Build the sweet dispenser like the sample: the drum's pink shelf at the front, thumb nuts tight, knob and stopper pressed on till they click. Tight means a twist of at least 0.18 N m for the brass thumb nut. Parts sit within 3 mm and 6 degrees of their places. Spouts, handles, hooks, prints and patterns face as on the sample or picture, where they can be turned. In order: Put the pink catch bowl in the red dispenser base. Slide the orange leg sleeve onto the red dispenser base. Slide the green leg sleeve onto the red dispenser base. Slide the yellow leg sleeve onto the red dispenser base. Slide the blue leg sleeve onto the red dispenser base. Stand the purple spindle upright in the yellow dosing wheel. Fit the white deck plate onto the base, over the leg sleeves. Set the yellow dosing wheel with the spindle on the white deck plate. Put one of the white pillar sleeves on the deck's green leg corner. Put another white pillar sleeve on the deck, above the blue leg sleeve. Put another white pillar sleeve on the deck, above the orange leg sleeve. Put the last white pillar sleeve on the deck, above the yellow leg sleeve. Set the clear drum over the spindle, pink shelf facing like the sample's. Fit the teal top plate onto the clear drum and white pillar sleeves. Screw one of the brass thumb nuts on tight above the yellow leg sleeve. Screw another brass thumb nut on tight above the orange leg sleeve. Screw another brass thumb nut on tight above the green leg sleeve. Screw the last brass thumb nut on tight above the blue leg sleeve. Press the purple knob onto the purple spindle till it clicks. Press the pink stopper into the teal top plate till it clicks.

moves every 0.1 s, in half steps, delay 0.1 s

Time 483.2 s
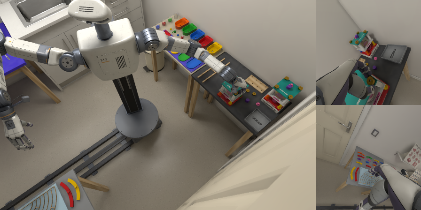C562 R330719327500600500530500405096t515488623i521606624m504606625r487607622l472604602e291662426 L610779417500600499404500473025t515473624i524432625m506434625r490460566l479461559e542746480

L499502502502492501500m500504500
Lt500502500i500504500m500504500
Li500504500m500505500
Lt500499500i499499500m499500500
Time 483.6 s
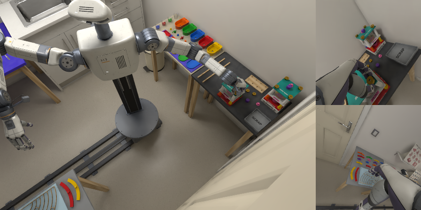C562 R330719328500600500530500405096t515488623i521606624m504606625r487607622l472604602e291662426 L610779417500600500405500469021t515473624i524436625m506438625r490460566l479461559e542746479

Lt501490498i499502499m500503498r500500499
Lt502481495i498506498m500506497r500500497l500500497
Lt502476492i498511497m500510496
L502498500500504500500m499510496r500500497
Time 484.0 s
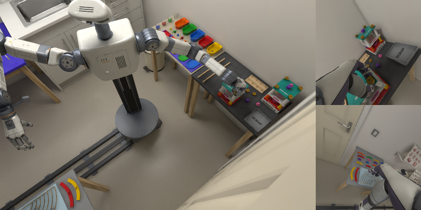C562 R330719328500600500530500405096t515488623i521606624m504606625r487607622l472604602e291662426 L610779417499600500405499470017t515470624i523436625m506439625r490460564l479461558e542746479

L502500500500524500500i499512496m499511495r500500497l501499498
L502500500500548500500t502478492m500510496l501499498
L500498502500562500500t502477492m500509496r500500497l501499498
L502498500498564500500l500500498
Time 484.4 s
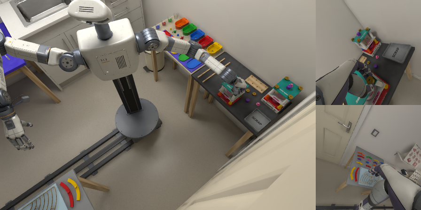C562 R330719328500600500530500405096t515488623i521606624m504606625r487607622l472604602e291662426 L610779417499600501400499493016t516470624i524437625m506440624r490460561l479460555e541744486

L502500500498562500500r500499497l500500498e490484544
L502500500498562499500
L502498500500562498500t500477492r500499498l500499498
L502498500500560500500
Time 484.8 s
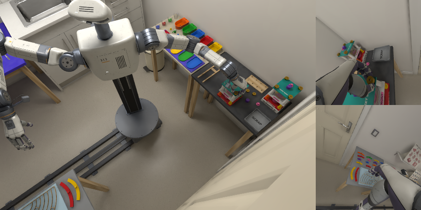C562 R330719328500600500530500405096t515488623i521606624m504606625r487607622l472604602e291662426 L610779417500600500408500540016t517469624i524437625m506440624r490459558l479459552e539741494

L502498500500540500500
Lt499478492r500499499
hold
hold
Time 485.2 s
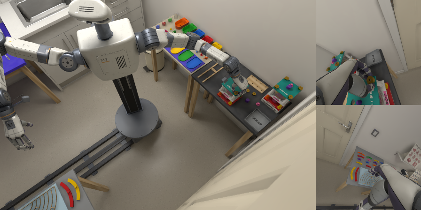C562 R330719328500600500530500405096t515488623i521606624m504606625r487607622l472604602e291662426 L611779417500600500420499560016t517470624i524437625m506440624r490458556l478459551e539740495

L500500498500528500500t498477492r499498499
L500500498500554500500
L502500500498562500500
L502500500498562500500
